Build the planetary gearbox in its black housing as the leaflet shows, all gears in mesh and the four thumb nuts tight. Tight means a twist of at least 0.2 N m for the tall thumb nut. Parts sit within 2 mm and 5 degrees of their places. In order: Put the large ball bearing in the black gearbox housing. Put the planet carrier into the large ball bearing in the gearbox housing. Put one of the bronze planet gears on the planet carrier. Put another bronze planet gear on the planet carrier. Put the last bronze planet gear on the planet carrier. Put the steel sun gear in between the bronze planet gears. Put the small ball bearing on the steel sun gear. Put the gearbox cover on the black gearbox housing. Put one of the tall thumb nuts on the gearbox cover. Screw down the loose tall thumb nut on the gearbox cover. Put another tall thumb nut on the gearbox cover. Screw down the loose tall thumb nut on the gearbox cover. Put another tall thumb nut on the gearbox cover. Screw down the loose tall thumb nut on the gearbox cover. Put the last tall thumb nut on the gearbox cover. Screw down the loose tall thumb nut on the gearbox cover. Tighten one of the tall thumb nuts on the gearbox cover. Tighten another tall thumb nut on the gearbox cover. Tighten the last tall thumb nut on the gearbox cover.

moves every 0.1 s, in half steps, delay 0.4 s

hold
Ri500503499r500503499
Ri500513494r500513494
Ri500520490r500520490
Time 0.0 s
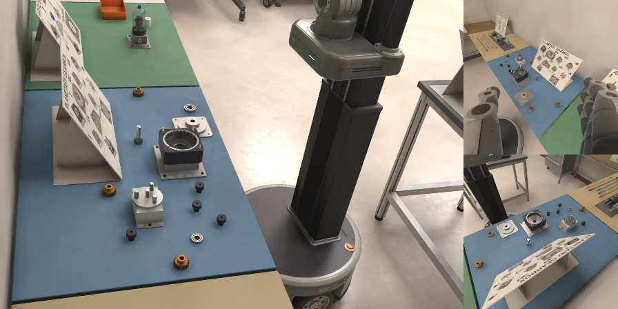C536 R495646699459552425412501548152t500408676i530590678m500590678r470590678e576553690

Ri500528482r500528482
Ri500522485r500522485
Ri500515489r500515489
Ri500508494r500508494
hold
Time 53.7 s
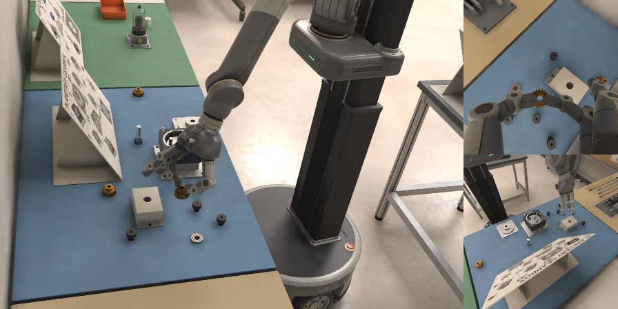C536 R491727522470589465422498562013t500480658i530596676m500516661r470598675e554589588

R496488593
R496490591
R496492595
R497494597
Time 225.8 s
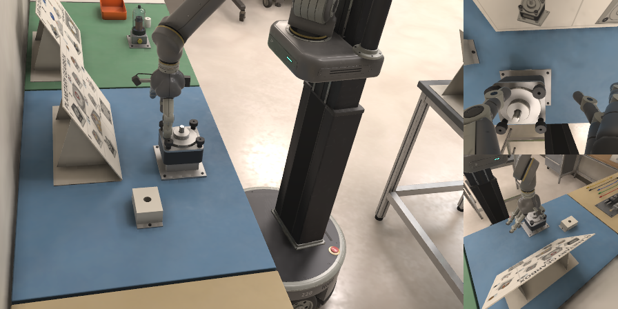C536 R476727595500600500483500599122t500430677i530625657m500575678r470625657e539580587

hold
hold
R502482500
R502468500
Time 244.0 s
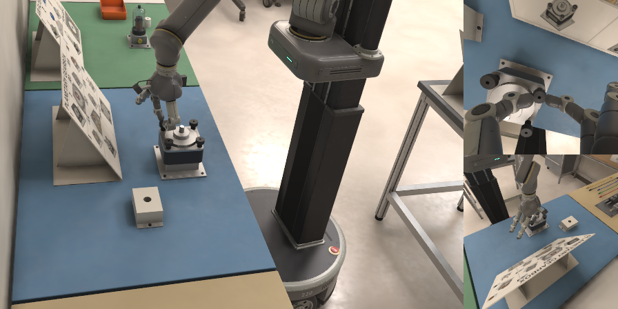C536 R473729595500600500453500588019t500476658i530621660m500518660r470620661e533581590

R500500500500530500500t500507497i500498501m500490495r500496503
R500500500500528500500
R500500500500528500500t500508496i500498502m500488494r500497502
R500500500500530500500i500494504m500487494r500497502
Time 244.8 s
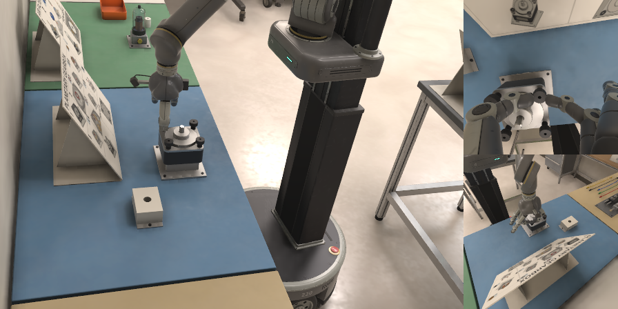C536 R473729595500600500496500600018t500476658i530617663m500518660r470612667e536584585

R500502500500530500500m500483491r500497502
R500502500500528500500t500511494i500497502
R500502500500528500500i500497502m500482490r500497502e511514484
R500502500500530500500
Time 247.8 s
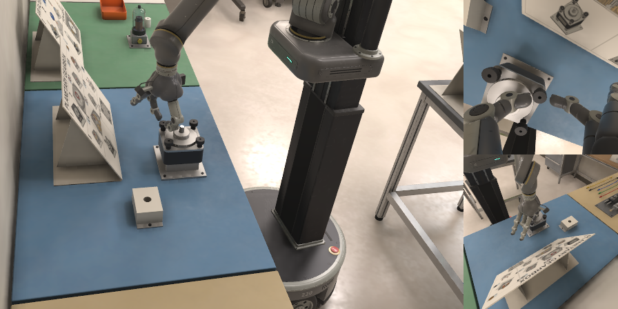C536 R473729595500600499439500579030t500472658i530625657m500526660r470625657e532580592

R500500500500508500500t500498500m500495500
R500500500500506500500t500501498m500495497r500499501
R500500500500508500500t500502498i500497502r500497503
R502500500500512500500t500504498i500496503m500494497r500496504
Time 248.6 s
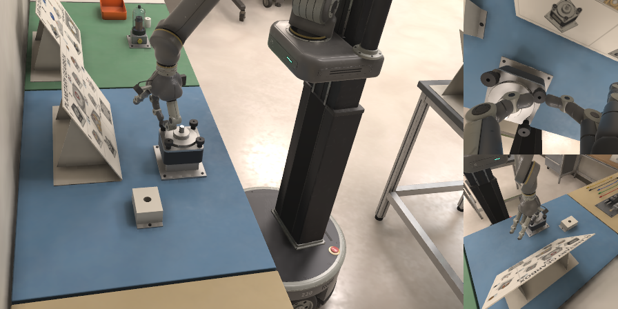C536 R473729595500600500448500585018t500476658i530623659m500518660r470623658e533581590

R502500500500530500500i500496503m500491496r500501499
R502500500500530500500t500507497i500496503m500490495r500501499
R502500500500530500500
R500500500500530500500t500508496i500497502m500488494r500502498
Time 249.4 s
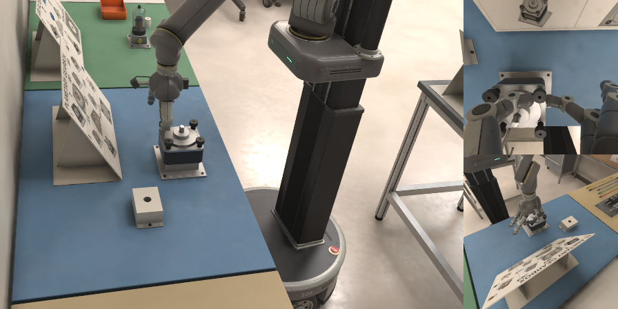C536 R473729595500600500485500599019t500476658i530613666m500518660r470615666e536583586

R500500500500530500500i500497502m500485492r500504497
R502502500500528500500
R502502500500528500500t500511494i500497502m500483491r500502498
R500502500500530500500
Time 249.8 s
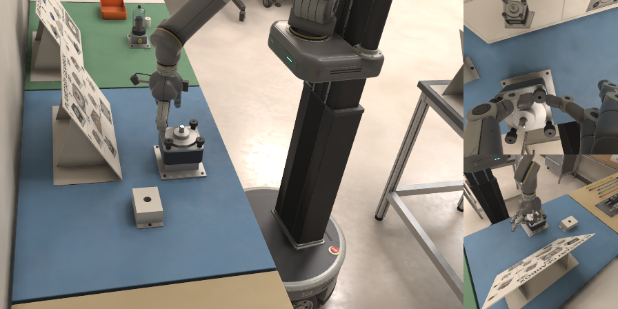C536 R473729595500600500511500599018t500477658i530610668m500518660r470611668e538586582

R500502500500530500500i500496502m500482490
R500500500500528500500
R500502500500518500500t500512493i500497502m500480489r500504497
hold
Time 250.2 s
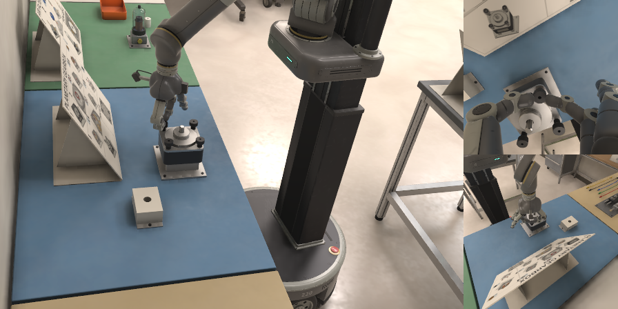C536 R473729595500600500529501596018t500477658i530608669m500518660r470611668e539587580

Rt500513492i500497502m500479488r500504497
hold
R500500500500500500500t500514492i500497501m500478487r500503498
hold
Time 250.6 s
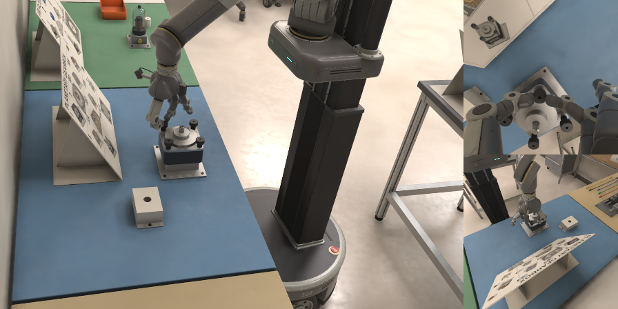C536 R473729595500600500546501589018t500477658i530604672m500518660r470608670e541589578

Rt500515491i500497501m500476486r500503498
hold
Rt500514492i500498501m500479488r500501499
R500500500500504500500t500506497i500500501m500490496
R500502500500508500500t500499500i500501499m500501500r500501500
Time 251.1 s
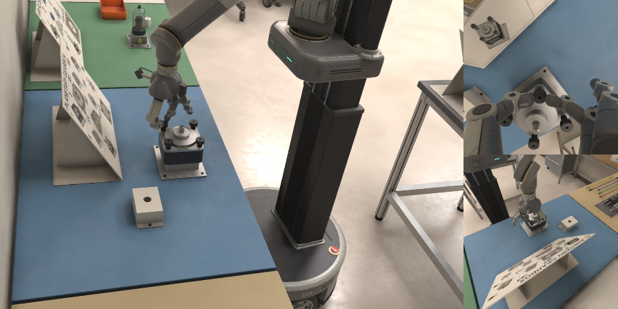C536 R473729595499600499546501589018t500477659i530599674m500518660r470608670e541589578

R500502500500510500500t500498500i500501499m500502500r500502499
R500500500500508498500t500496500m500504500
R500488500500506500500t500495500m500505500
R500474500t500490500i500511494m500511500r500507495
R503466505500500500500t500486504i500518490m500518506r500509493
R502466511t500483513i500518488m500519516
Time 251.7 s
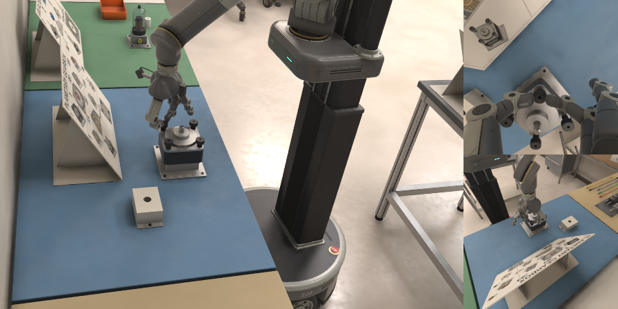C536 R473729595499600499550501587019t500476658i530599674m500519660r470607671e541590577

R504474521t500476517i500514490m500525516r500509493
R508484536t500474513m500526511r500509493
R509492544500498500500t500472507i500508493m500528504r500507494
R510496546t500476502i500505496m500524501
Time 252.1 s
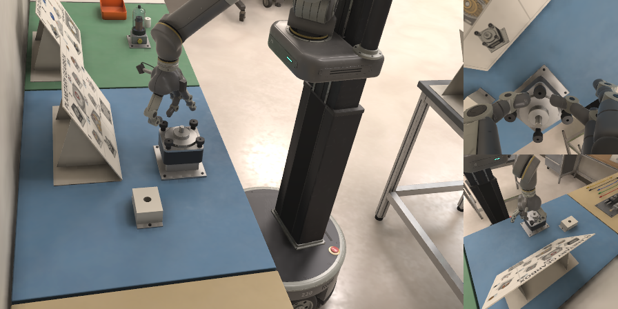C536 R473724595499600500552501585038t500468659i530609669m500529662r470613667e543587578

R512498547500498498500t500483500i500503497r500503497
R510496546t500492499
R512498549t500495499
R512498547502498500500i500501499
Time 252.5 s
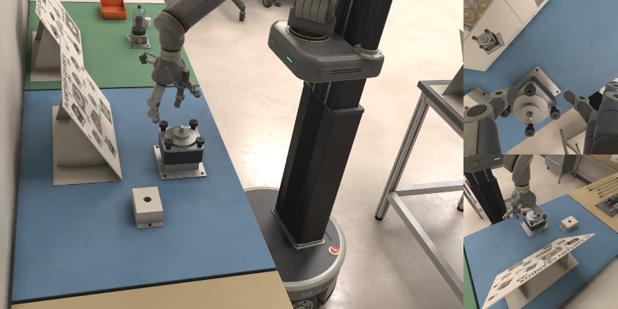C536 R475720602499600499551501586098t500439676i530621660m500561678r470622659e543582582

R509510540t500499500r500504496
R509524530
R505534517
R503540505r500504496
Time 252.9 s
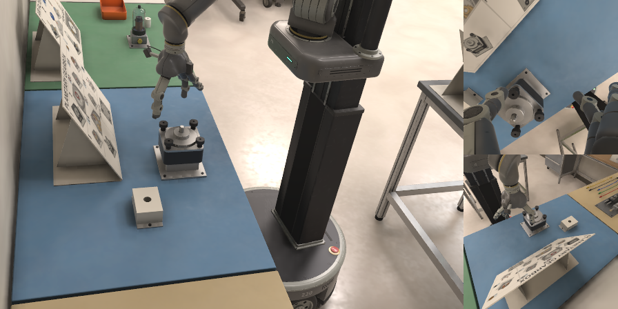C536 R477720612500600499550500586128t500424676i530624658m500575678r470622660e540579587

R502528498
R500510498
hold
hold
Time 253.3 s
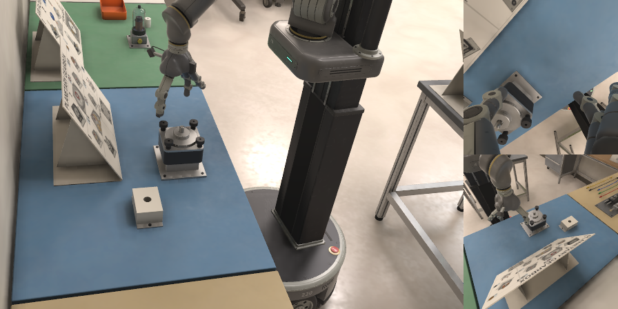C536 R479724619500600500550500587130t500422676i530624657m500576678r470622659e536580589

hold
R515500486500498500500
R529500475
R530498477
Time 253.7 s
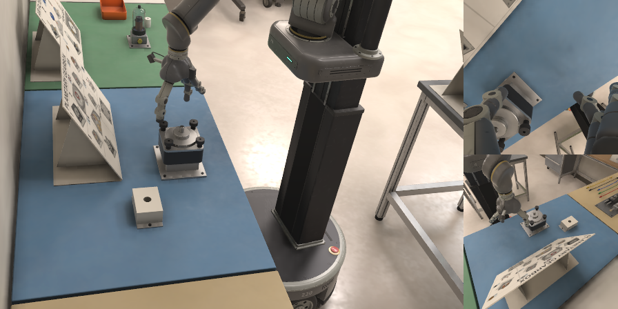C536 R479728619500600500550500587130t500423676i530624657m500576678r470622659e534582588

R534500478
R535498474t500498499
R537498464
R534498455497480495500t500497499
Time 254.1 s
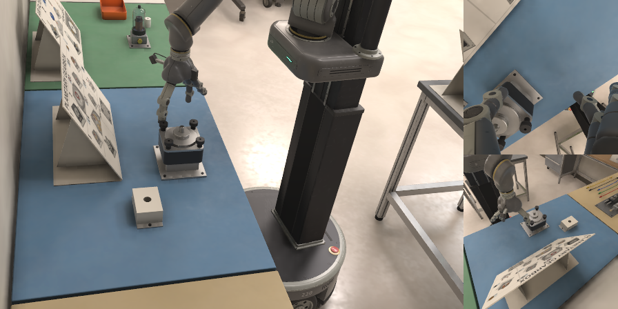C536 R481728617499600501550500586129t500424677i530624657m500576678r470622659e536581587

R531498449
R524500445t500493498
R516502444t500489497
R509506447t500485496
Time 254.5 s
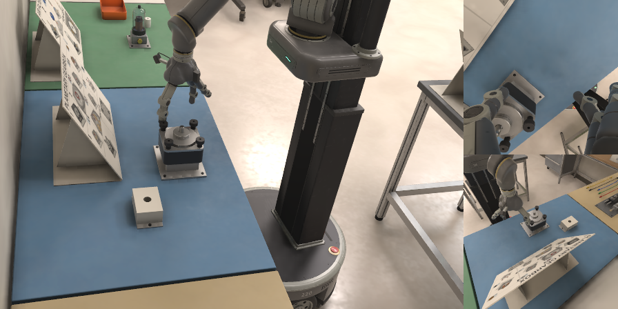C536 R482727616498600502557499582127t500425677i530624657m500576678r470622659e540581585

R502508454t500479496
R499510461t500473495
R493510468t500468494
R492510476t500463492
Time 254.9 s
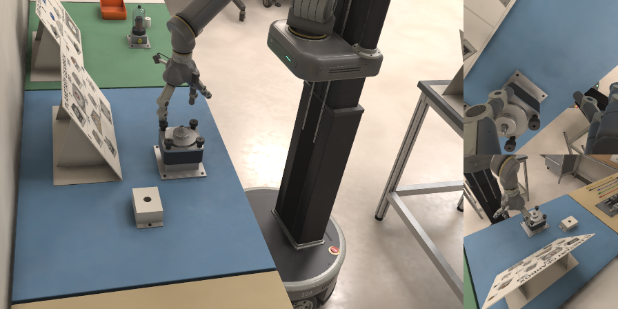C536 R481727613498600503560499580116t500436678i530624657m500576678r470622659e541582583

R491510484t500460491
R491510492t500457489
R496508497500492498500t500456487
R506504499t500464487
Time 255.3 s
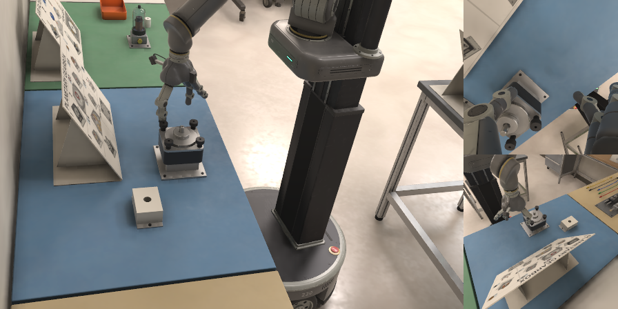C536 R480727613499600501555500584111t500441678i530624657m500576678r470622659e538583584

R521500510
R524498512t500512504
R523498506t500523509
R525498498t500531511
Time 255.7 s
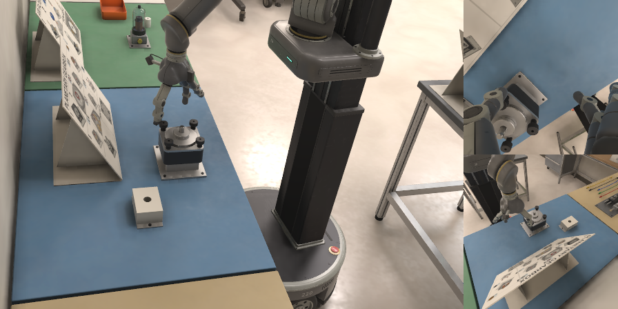C536 R478728614500600499550501586147t500406671i530624657m500576678r470622659e535583587

R531500495t500533511
R528506491t500534510
R521508485t500532508
R520510479t500534507e522518469
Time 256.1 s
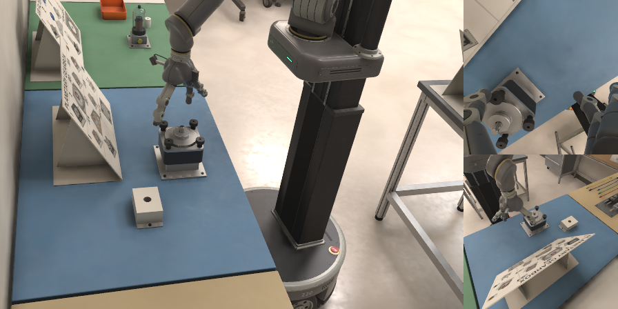C536 R481727615499600499550501587152t500398666i530624657m500576678r470622659e537580588

R514510478t500533506
R508510477t500530504
R497508481t500526503
R488502486t500518502
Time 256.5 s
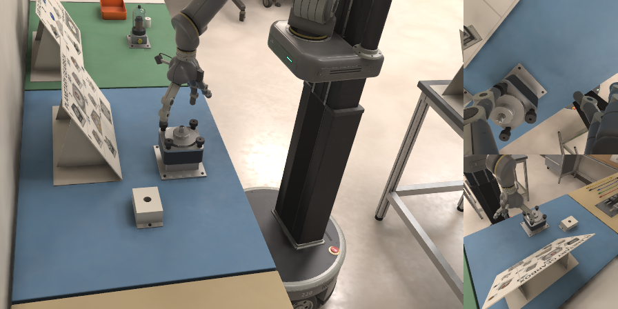C536 R485726612498600497551504586140t500412673i530624657m500576678r470622659e540577589

R485496491t500511502
R490496496t500505501
R496500501t500499500
Rt500494500
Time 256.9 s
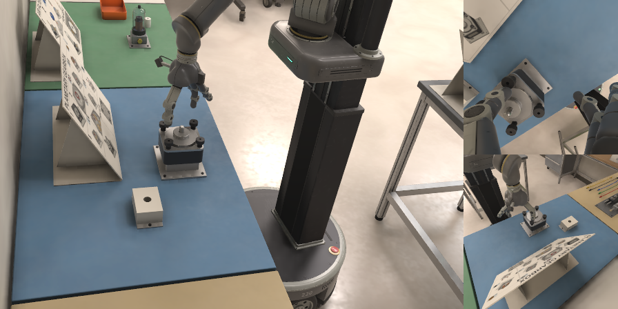C536 R485725606498600497549504587117t500435677i530624657m500576678r470622659e544579585

Rt500490499
Rt500488499
R502502502t500486498
R511500506t500487498
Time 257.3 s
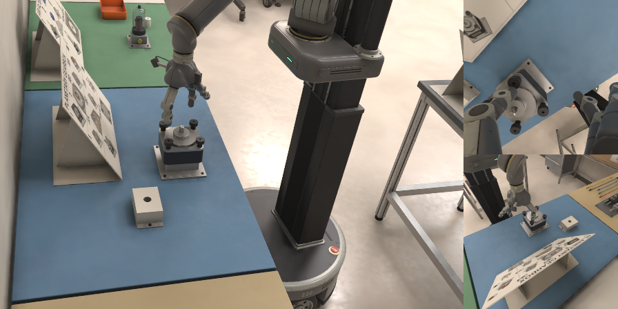C536 R483724605500600499548501588112t500441679i530624657m500576678r470622659e544580584

R517500509t500489498
R517498509t500495499
R513496506t500499499
R510490504
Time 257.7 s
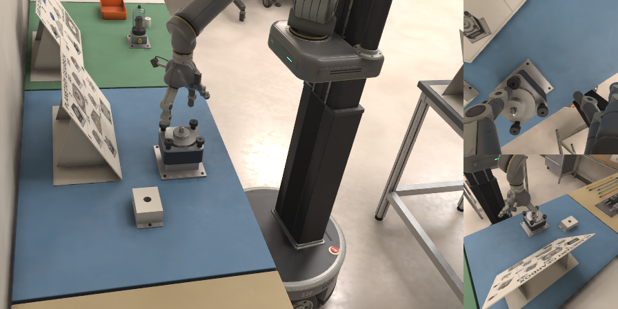C536 R483724605500600500548500588122t500430678i530624657m500576678r470622659e544580584

R506474503
R502458502
R502464500
hold
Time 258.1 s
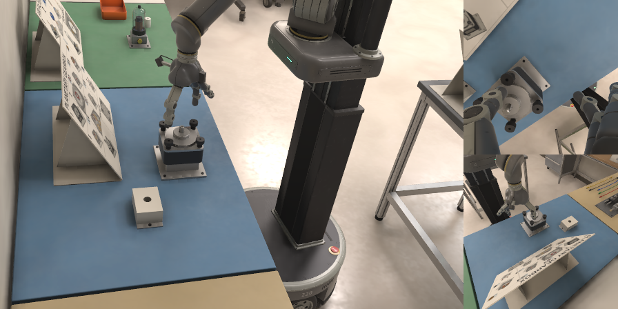C536 R487723607500600500549500587130t500422676i530624657m500576678r470622659e546578584

hold
hold
R491500494500480500500t500502500m500499500r500503497
R480502486500458500500t500510500m500491500
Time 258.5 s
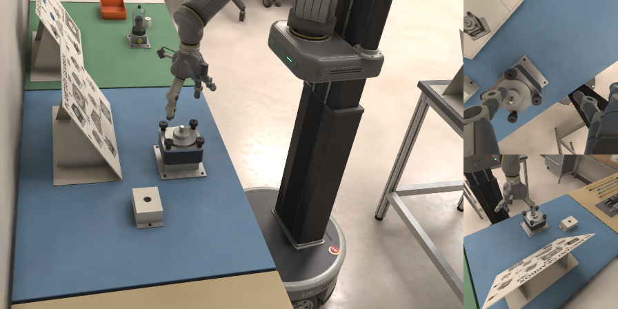C536 R488716607500600500549500587130t500422676i530624657m500576678r470622659e551573587

R470512476500438500500t500512500m500489500
R466520472500424500500m500489500
R466522472500424500500t500507500m500489500
R466518474500428500500m500489500
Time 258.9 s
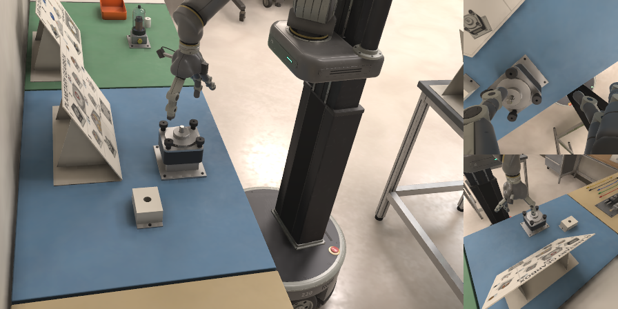C536 R487716606500600500543500590130t500423676i530624657m500576678r470622660e550573587

R470514476500434500500t500505500m500489500
R473510479498442500500t500507500m500488500
R479512482498452500500t500509500m500488497
R482520487498460502500t500509500m500488492
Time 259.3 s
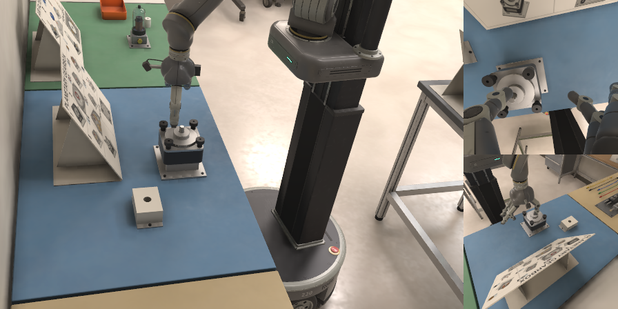C536 R480720601500600500492500600106t500433676i530624657m500563678r470621660e542575590

R489530492500476502500t500509500m500488486
R498534500t500509500m500488485
R502536502t500512496m500489489
R501532504506502503500t500514492m500490495
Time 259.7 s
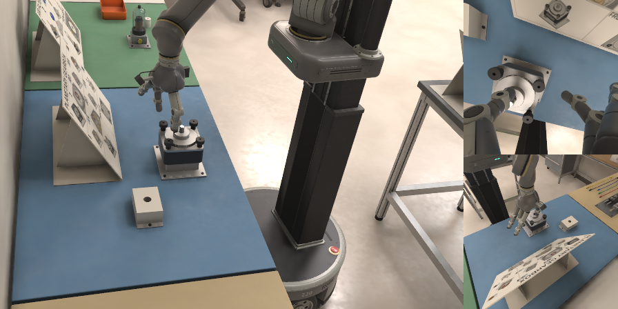C536 R474723596501600500448500586086t500439676i530624657m500549678r470621660e536577592

R499530504t500514491m500493498
Rt500519488m500495500
Rt500522489
Rt500518492m500499500
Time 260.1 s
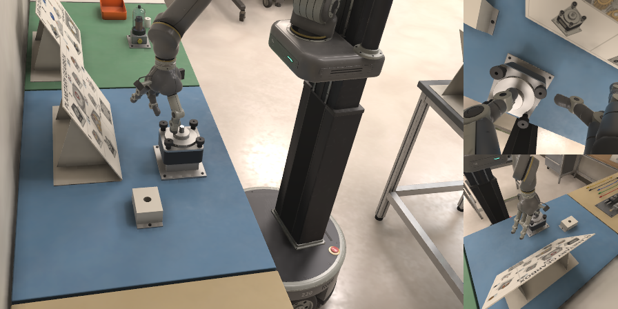C536 R473725594503600496439505579065t500444674i530624657m500533662r470621660e531578595

Rt500511496
Rt500506499
Rt500500503m500499500
Rt500499502i500498502m500493497r500502498
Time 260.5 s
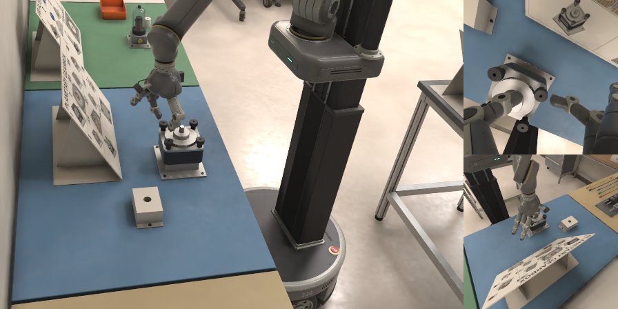C536 R473728595502600497439504579043t500459662i530624657m500526660r470621660e530580594

Rt500506500i500501500m500496500r500504497
R502498500500504500500m500495500
R504498501500508500500m500497502
R502500498500508502500t500504500m500496501
